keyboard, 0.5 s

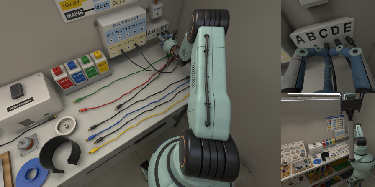R 139 574 805, -43 10 90, 70 66 27, 3, tips 0 -8 133, 10 5 134, -9 5 134. Base. Head -32 58. Camera 695, 0 85 53, 100 0 0

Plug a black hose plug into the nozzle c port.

> a5 w9 x3 thumb 0 5 -4 index -7 -4 -6 middle 6 -3 -6
